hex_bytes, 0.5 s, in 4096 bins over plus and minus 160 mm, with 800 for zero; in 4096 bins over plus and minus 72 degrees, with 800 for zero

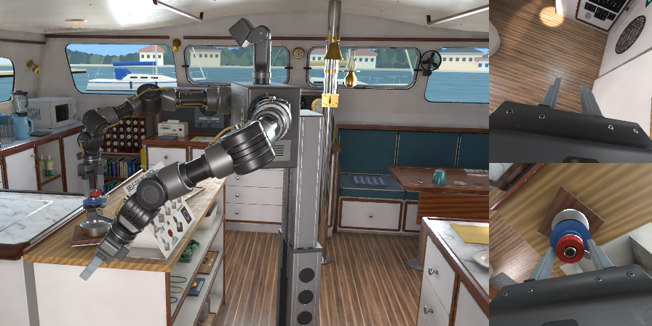R -585 516 1666, 0 100 0, 44 0 90, 62. L -379 515 1008, -64 77 -1, -1 0 100, 37. Camera 707, 0 23 97, 100 -1 0

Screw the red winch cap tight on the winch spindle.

8027F47FE7F980419F6FE800800800800800800A9D
